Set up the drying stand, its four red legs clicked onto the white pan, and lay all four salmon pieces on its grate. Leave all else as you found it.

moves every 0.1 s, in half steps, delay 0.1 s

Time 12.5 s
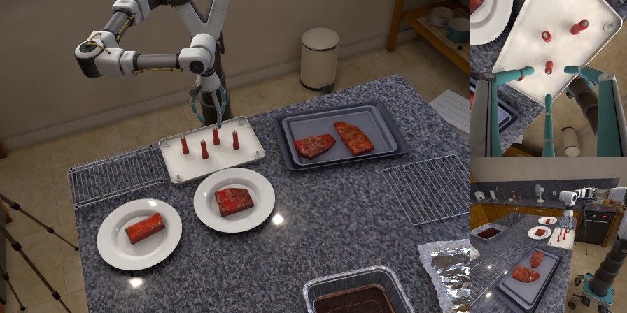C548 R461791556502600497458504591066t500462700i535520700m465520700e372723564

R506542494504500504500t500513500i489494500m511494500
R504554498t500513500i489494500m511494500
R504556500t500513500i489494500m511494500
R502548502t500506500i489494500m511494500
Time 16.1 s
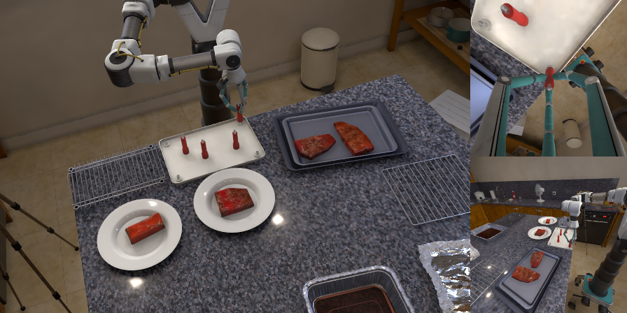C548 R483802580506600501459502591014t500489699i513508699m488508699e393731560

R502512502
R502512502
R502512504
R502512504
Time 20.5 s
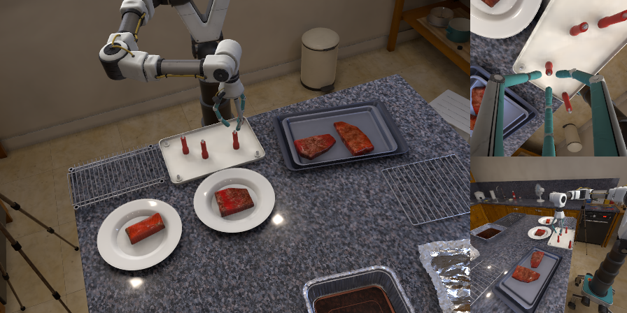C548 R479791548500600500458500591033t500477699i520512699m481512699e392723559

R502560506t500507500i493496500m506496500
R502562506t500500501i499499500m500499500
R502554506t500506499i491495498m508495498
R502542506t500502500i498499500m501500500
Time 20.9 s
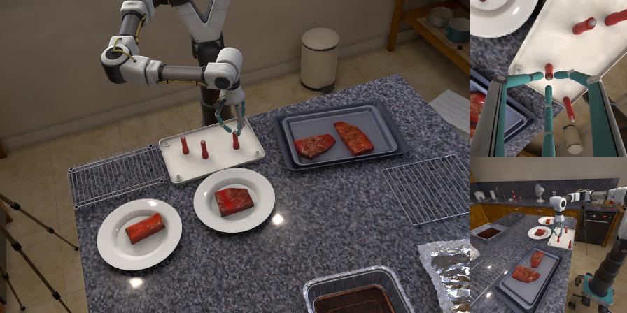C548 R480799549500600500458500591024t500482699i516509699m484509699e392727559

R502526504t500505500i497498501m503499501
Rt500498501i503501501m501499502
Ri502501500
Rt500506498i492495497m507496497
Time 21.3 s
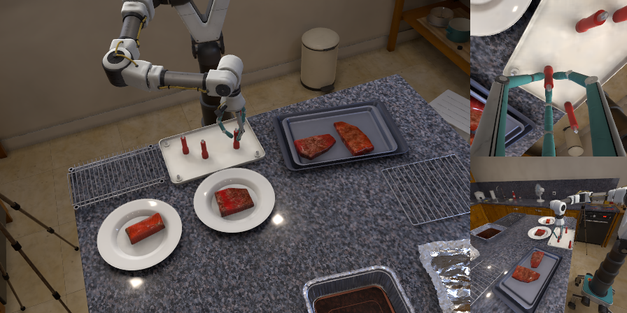C548 R480805549500600500458500591019t500484700i514508700m486508700e392730560

Rt500517494i480488492m517491492
Rt500524491i470483487m525486487
Rt500523491i471482486m525485487
R500496502
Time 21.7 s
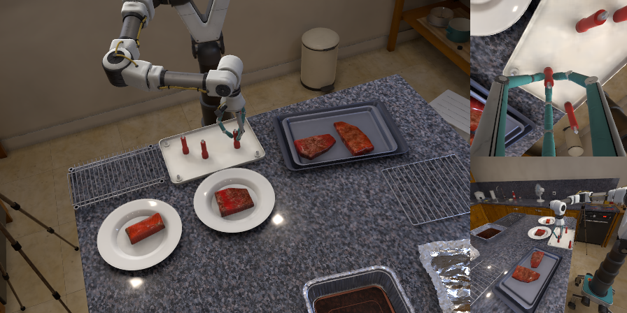C548 R480806549500600500458500591014t500486698i512508699m490506698e392730560

R500496500m525486488
hold
hold
hold
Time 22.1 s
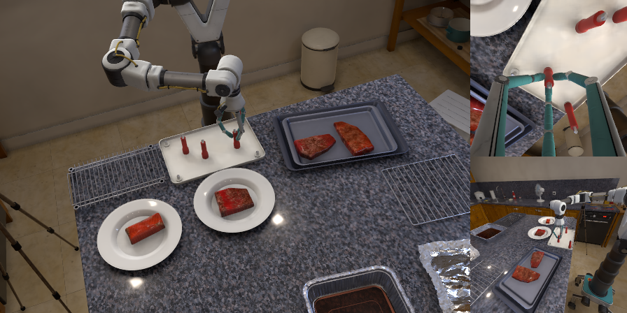C548 R479805549500600500458500591013t500486698i512508699m490506698e391730560

R504470502
R514446497
R541444480
R570466462
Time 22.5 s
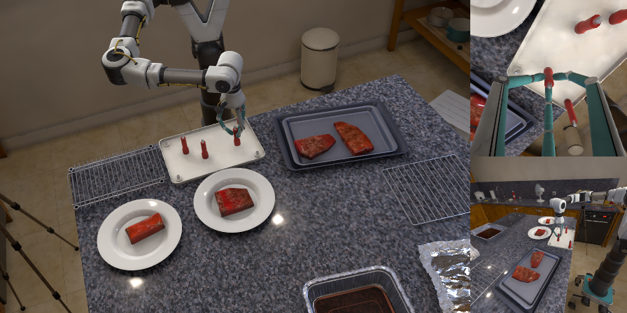C548 R480800548500600500458500591013t500486698i512508699m490506698e392728559

R585486451502500502500
R583498453
R564500464i472480486
R547500475
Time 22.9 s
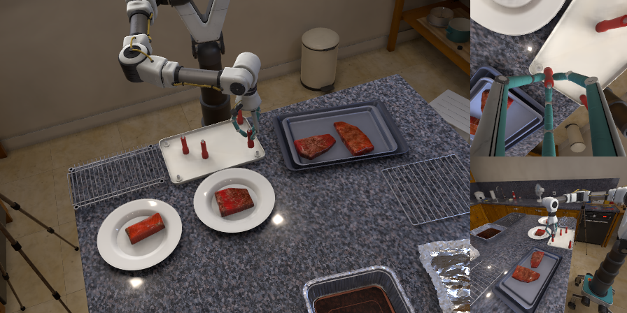C548 R495798539499600502458498591013t500486698i512508699m490506698e409726559

R525500487
hold
hold
R500498502
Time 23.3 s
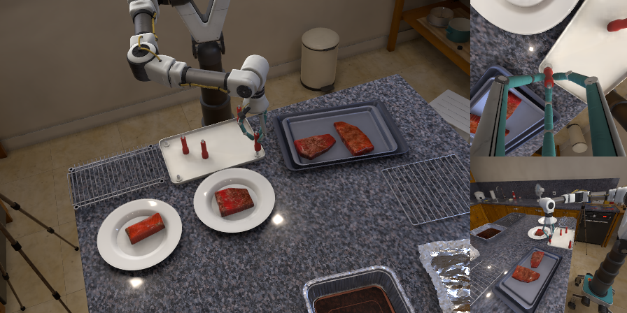C548 R498798537499600501458498591013t500486698i512508699m490506698e413725559

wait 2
R500500502i472480485m525487488
R498504502
R498508502
R500510502
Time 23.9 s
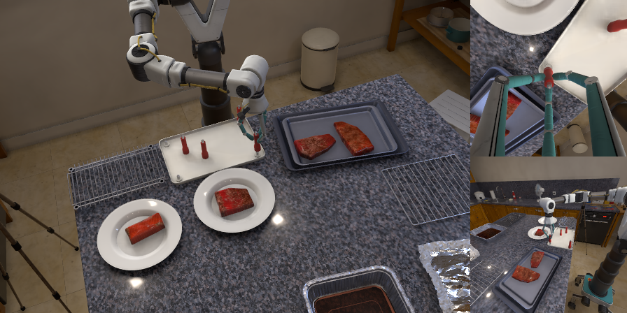C548 R498798537500600501458499591013t500486698i512508699m490506698e412726559

R502512502
R502512502
R502512504
R502512504
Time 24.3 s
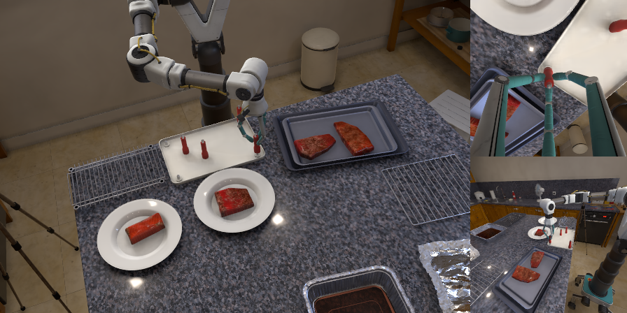C548 R498801537499600501458499591013t500486698i512508699m490506698e412727559

R502512502
R502512502
R502512502
R502512502t500521492m524487489
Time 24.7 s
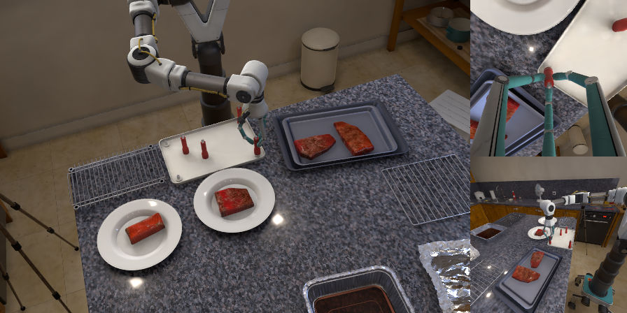C548 R498803537500600501458499591013t500486698i512508699m490506698e412728559

R502512502
R502512502
R500514502
R500518502
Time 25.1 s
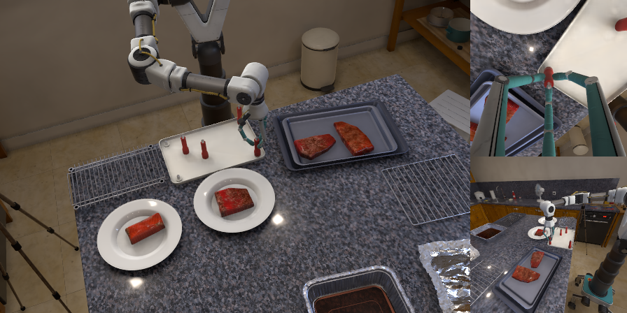C548 R498805537500600501458499591013t500486698i512508698m490506698e413729559

R500522502
R500528502
R500532502t500522492i472483487m524486488
R498536500
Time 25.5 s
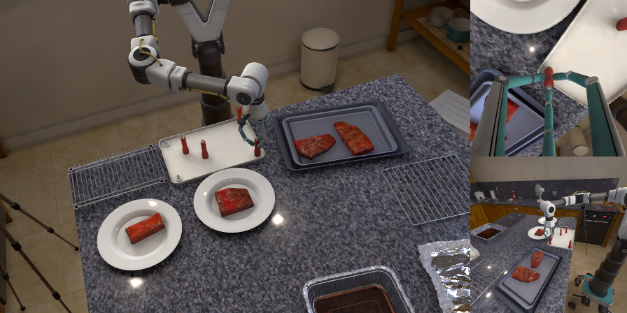C548 R498805537500600501458499591013t500486698i512508698m490506698e413729559

R500498500
hold
hold
hold
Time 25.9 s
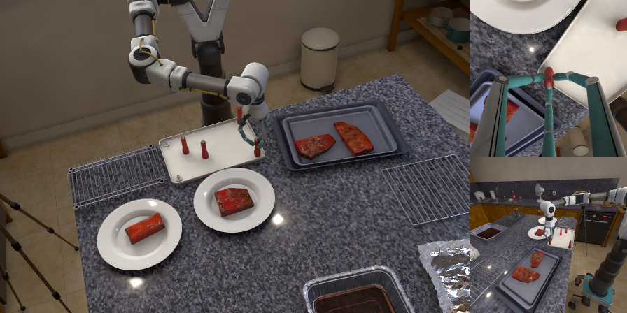C548 R498805537499600501458499591014t500487698i512509698m490507697e413729559

hold
hold
R498498502
R498496502
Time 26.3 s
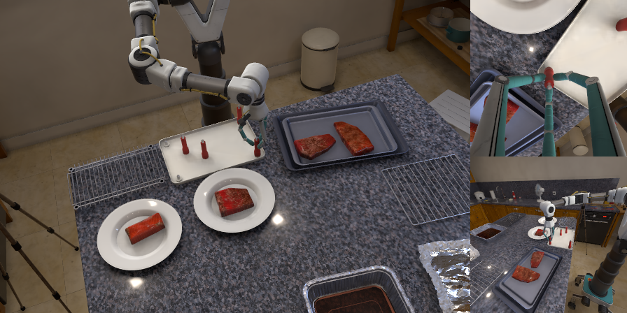C548 R498805537499600501458499591014t500487698i512509698m490506697e413729559

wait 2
R500498502t500511497i486491495m513492495
Rt500501500i500500501m501500500
R500500502t500499500i501500500m499500500
R500496502t500499500i501501500m499501500
R500470502t500498499i501501499m499501499
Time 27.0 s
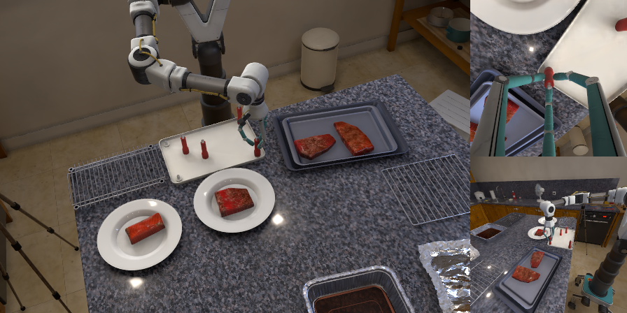C548 R498805537500600501458499591018t500485698i513510699m488507698e412729559

R498440502t500498500i502501500m499501500
R486414503t500495500i505502500m495503500
R470408506t500495501i505501501m494503501
R436434506t500496501i504501501
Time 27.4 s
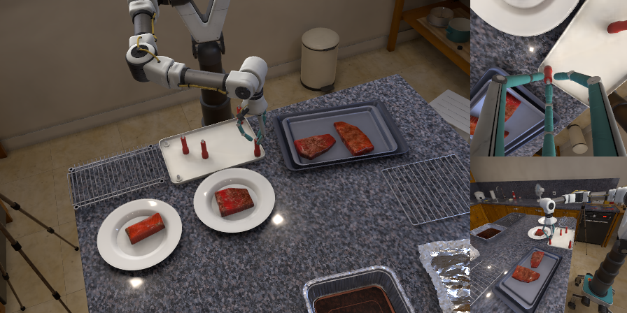C548 R497797537500600501458499591023t500482698i515511699m486509698e411725559

R406468505t500498501i503500501m497501501
R386494506t500498501
R382502507500500500500
R382504507
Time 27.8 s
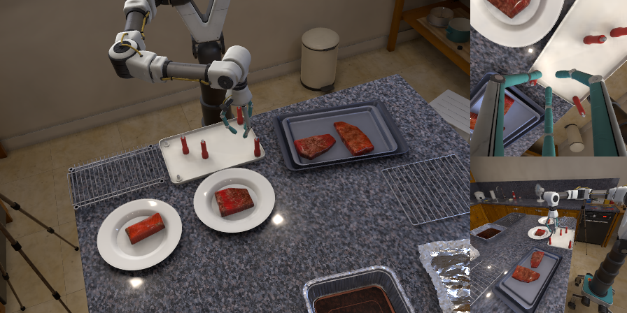C548 R480789537500600501458499591033t500477700i520511700m480511699e391722559

R384502507
R392502506500502500500
R404502507
R426502506
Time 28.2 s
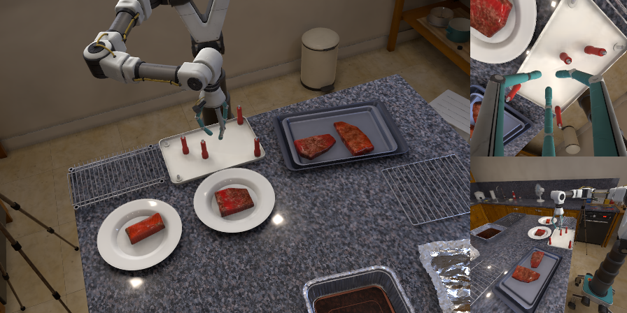C548 R462790538500600500459500591033t500477700i520511700m480511699e376722562

R448502505
R472500504
hold
hold
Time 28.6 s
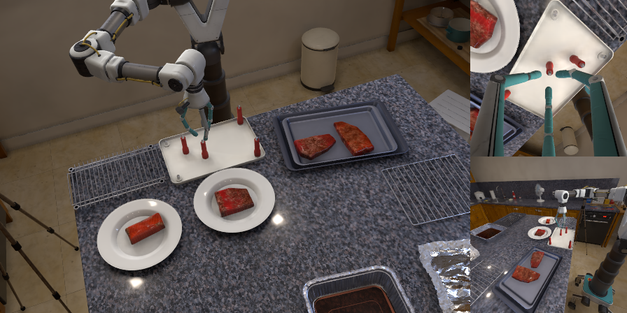C548 R451791538501600500459500591033t500477700i520511700m480511699e366723566

hold
R504520504
R504542504t500503500i497499500m502499500
R504560506498498502500t500509500i492496500m507496500
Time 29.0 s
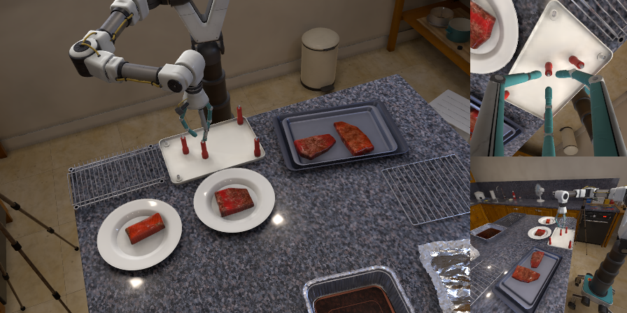C548 R451794539500600500459500591032t500477700i520511700m481511699e367724566

R504560504t500503499i497498499m502499499
R504554506t500510497i488493496m512493496
R504542506t500504500i497498500m502499500
R502526504t500502501
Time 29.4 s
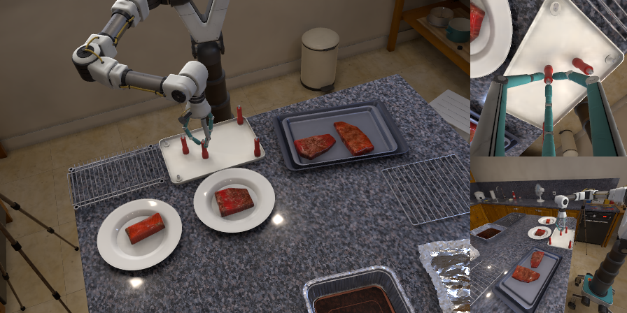C548 R451803539499600500458500591015t500485698i512507698m488507697e367728566

Rt500503499i494496498m503498499
Rt500512495i482489492m516491493
Rt500515494i479487490m519489492
Rt500513495i482489492m517491494
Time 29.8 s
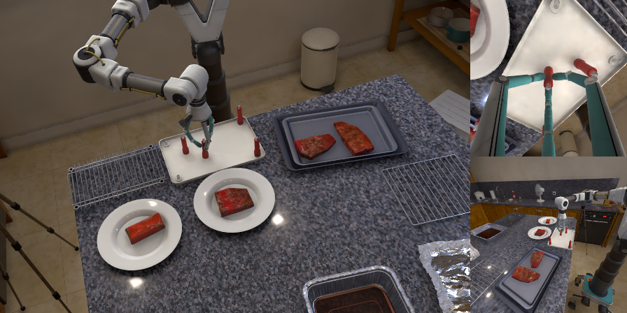C548 R451805539499600500458500591014t500486698i511507698m488506698e367729566

R502494502t500513495i482488492
R500468500t500514495i481487491m517491493
R493444490m518491493
R470444466
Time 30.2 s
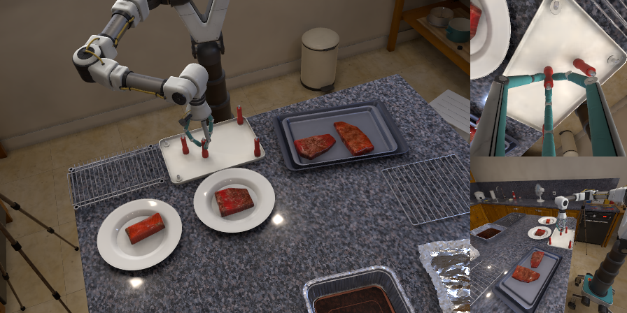C548 R450801538500600500458500591014t500486698i511507698m488507698e367727566

R446464437502500500500t500515494i479486490m519490492
R427486418
R423496410t500516494i478485489m520489491
R429500416
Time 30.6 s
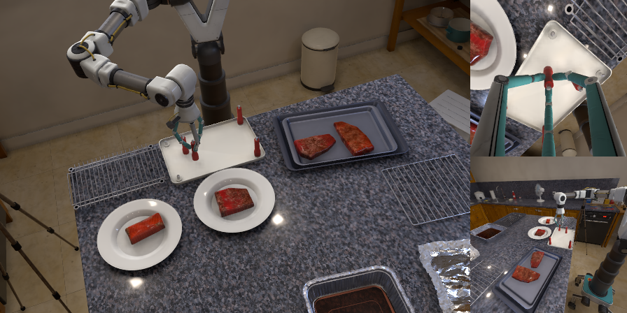C548 R441797528500600501458499591014t500486698i511507698m488507698e363725567

R438500425500500502500i477484488m521489491
R451500443
R466500458t500517494i476484488m522489491
R481500479t500518493m523488490
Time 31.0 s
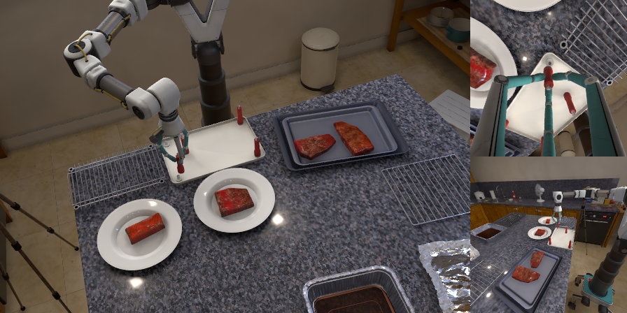C548 R430798515499600502458498591014t500486698i511507698m489507698e361725569

R494498492i475483487
Rt500519493
hold
Ri474482486m524488489
R500498502500500500500
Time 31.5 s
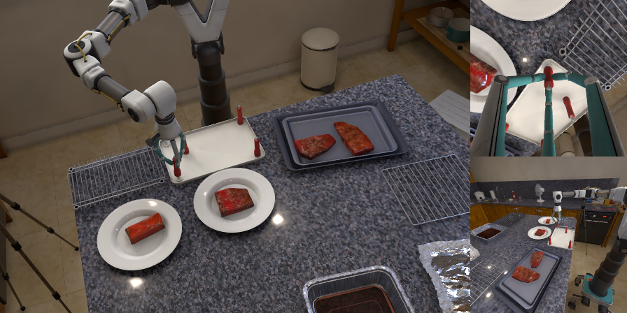C548 R428798513499600501458498591014t500486697i511507698m489507698e361724569

R498500500508500498500
R496504496516500495500
R498508496514500495500
R500510498
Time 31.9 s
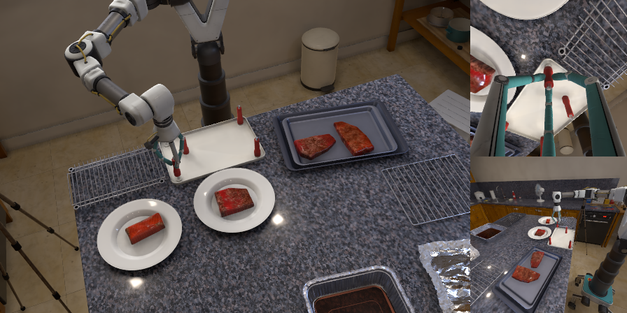C548 R428799512501600508458493591014t500486697i511507698m489507698e362725568

R500510502
R500510504500500500500
R500512504
R502512504
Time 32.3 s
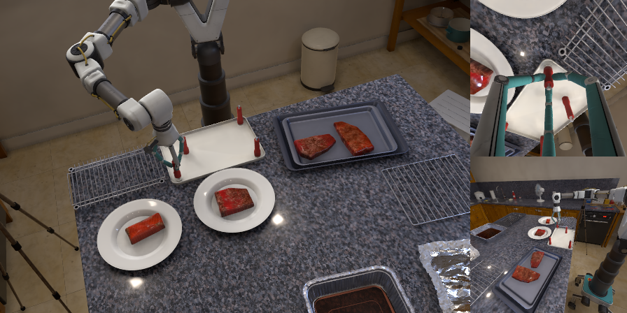C548 R428801512502600509458493590014t500486697i511507698m489507698e362726568

R502512504
R502510502
R502510502
R502510502
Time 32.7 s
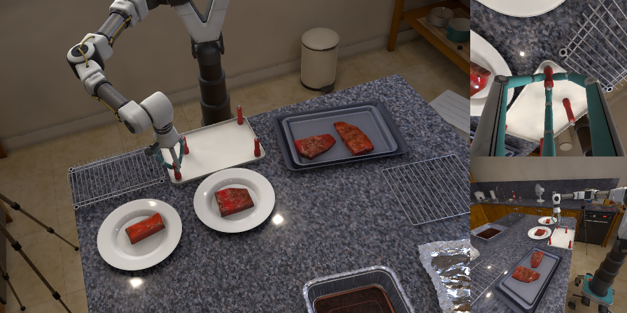C548 R428803512502600509458493590014t500486697i511507698m489507698e363727568

R502512502m523488490
R502512502
R500516502
R500520502
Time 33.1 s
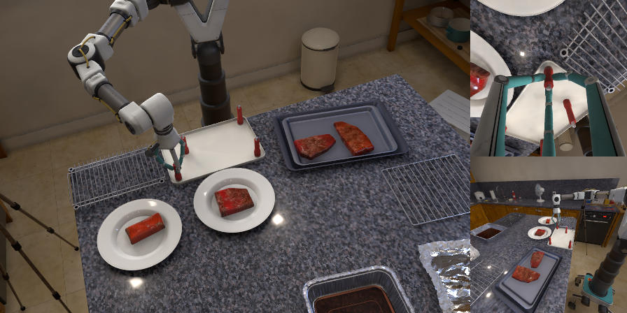C548 R428804512502600509458493590014t500487697i511507698m489507698e363728568

R500524502
R500528502
R500530500i475484489m524485489
R500536500
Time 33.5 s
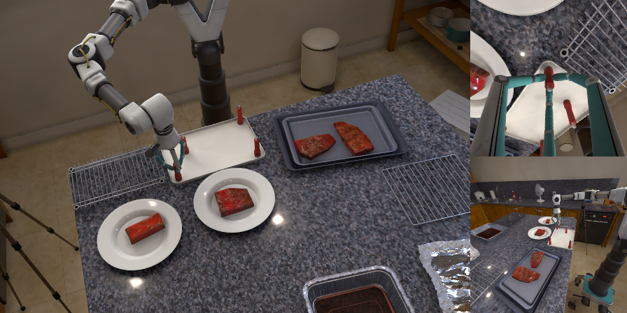C548 R428805513502600508458493591014t500488697i511509697m489508697e363729568

R500500500
hold
hold
hold
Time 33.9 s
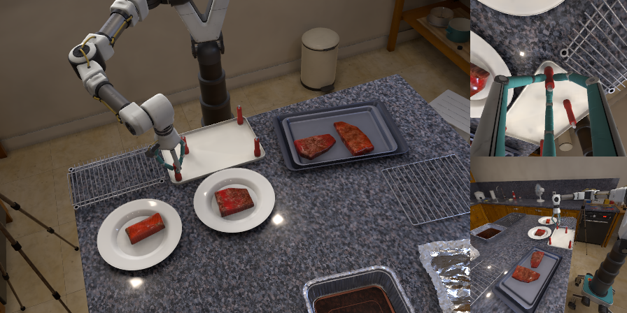C548 R428805512502600509458492590014t500488696i511509698m489508698e363729568

hold
hold
R500500502
R500498502
hold
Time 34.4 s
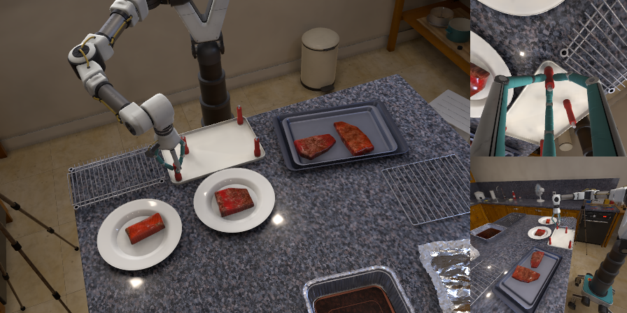C548 R428805512502600509458493590014t500488697i511509698m489508698e363728568

hold
Rt500509497i487491495m513492495
Rt500501500i500500501m501500500
R500500500t500499500i501500500m499500500
R500496502t500498500i501501500m499501500
R500466502i502500499m499500499
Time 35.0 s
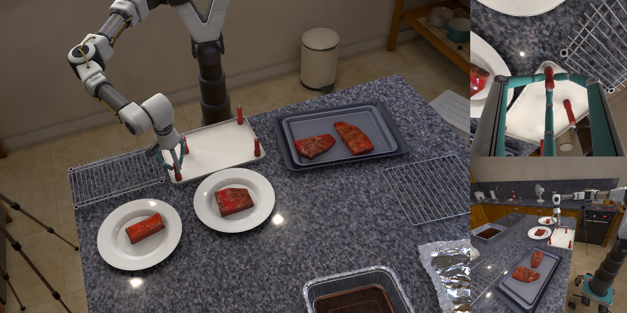C548 R428805512502600509458493590018t500486697i513510699m486510698e363728568

R502432506t500497500i502501500m499501500
R508410530498500500500i503501500m498501500
R511414559496500500500
R515444595494500502500t500497501i503501500m497501500
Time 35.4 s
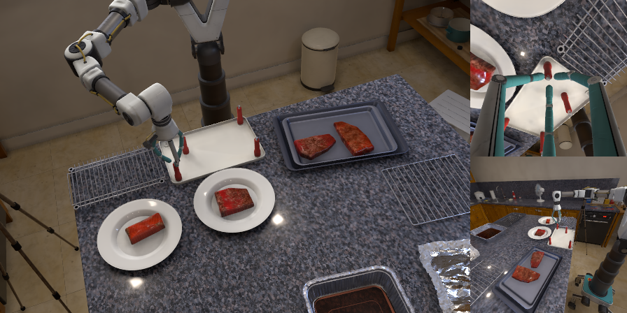C548 R428794515502600508458493591023t500483697i515511698m485511698e362725568

R517476617492500502500t500495502i504501501m497501501
R517498627492500502500t500495502m497501501
R517504619492502500500m497500501
R516504597494502500500t500498500
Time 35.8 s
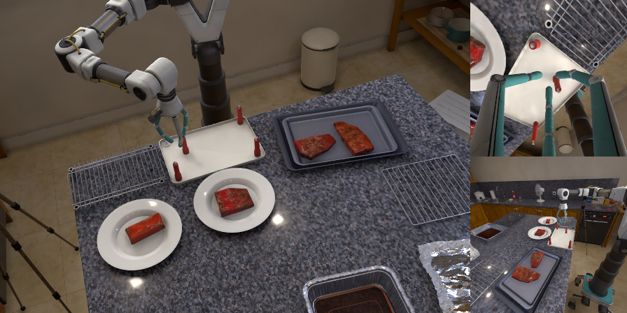C548 R431790533500600502458498591031t500478699i519512699m481512699e353723573

R512504571t500499500i501500500
R508502540
R505500518
hold
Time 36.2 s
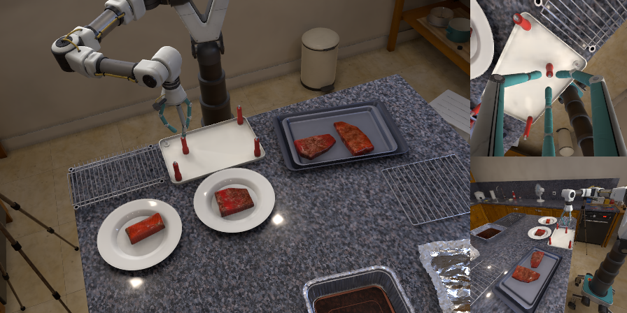C548 R432791545500600500459500591033t500477699i520512699m480511699e349724575

hold
hold
R504518508
R505540512498498502500t500502500i498499500m502499500
R505558512t500507500i494496500m507496500
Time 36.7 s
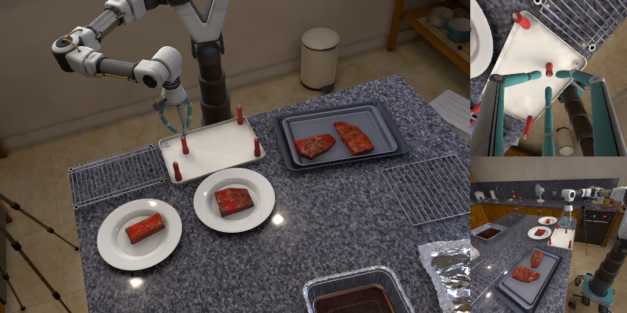C548 R433792545500600500459500591033t500477699i520512699m480511699e350725575

R502562508t500501500i499499500m501500500
R502554502500500500500t500506498i492495497m509495497
R502542502t500501500i499499500m502499500
R502524502t500503501i498498501m503499501e494504504
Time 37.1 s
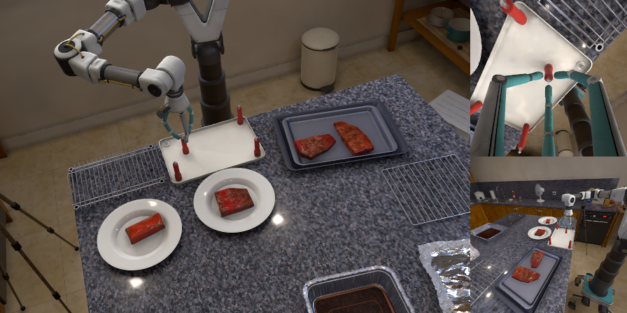C548 R433803546500600500458500591019t500483698i514508698m487508698e350729576

Rt500496502i504502502m501500502
Rt500505499i493496498m507496498
Rt500515494i481489492m518489492
Rt500524491i471483487m526484487
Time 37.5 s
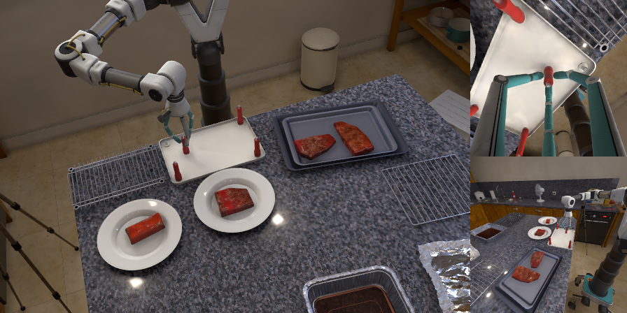C548 R433805546500600500458500591019t500482700i515508699m489507699e350729576

R500494502t500523491i472483487m526485487
R498470504t500521492
R490446509
R463446522
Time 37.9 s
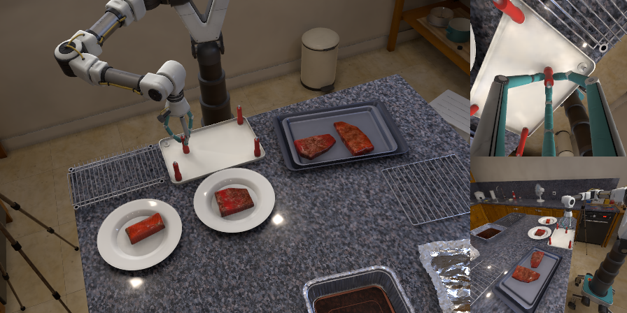C548 R432803546500600500458500591013t500485698i512508699m491506698e349727576

R432464538502500502500
R417486547
R418496545
R436502536
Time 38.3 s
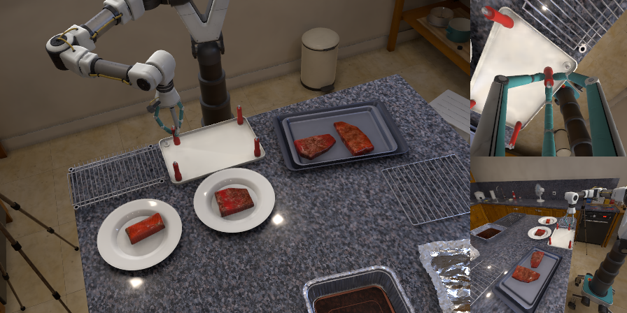C548 R421797552499600501458499591013t500485698i512508699m491506698e338725585

R455502527
R477500515
R492498508502500502500
hold
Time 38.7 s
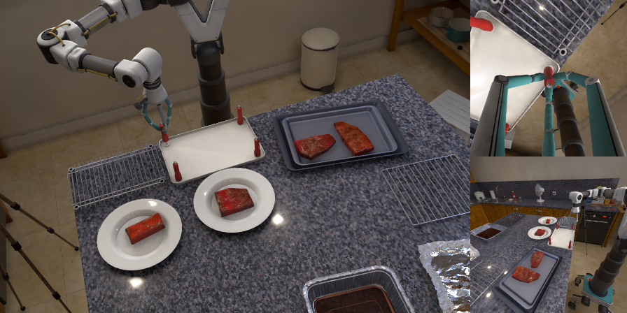C548 R413798556499600501458499591013t500485698i512508699m491506698e333724590

hold
R502496502500500500500
R502498502i473482486m526486487
R502500502
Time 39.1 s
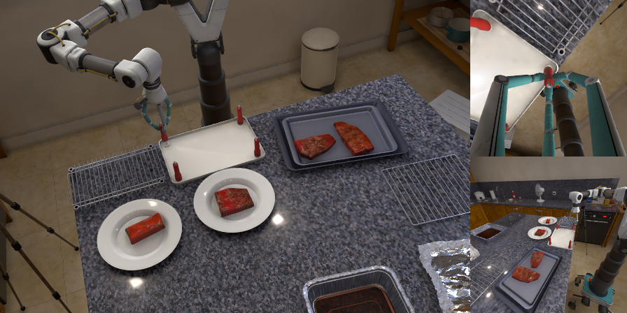C548 R413798556499600502458498591013t500485698i512508699m491506698e333724590

R502504504
R502508504
R502510504
R502512504
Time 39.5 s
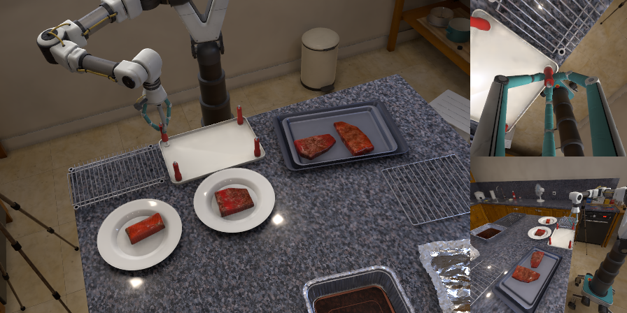C548 R413799557499600502458498591013t500486698i512508698m491506698e333725590

R502512502
R502512502
R502512502
R502512504
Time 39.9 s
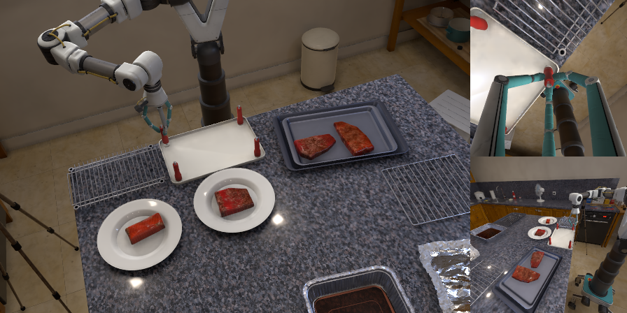C548 R413801557499600502458498591013t500486698i512508698m491506698e333726590

R502512504
R500510502
R500510502
R502512502
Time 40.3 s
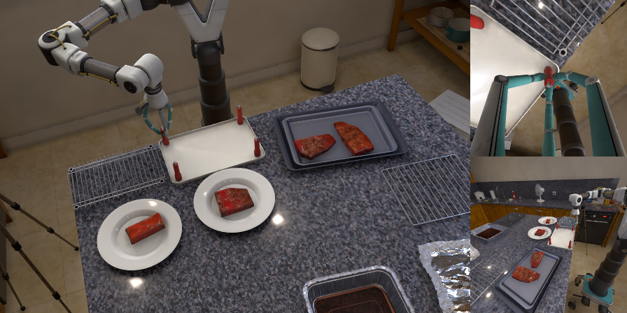C548 R413804557499600502458498591013t500486698i512508698m491506698e333727590

R502512502
R502516502
R500520502
R500524502
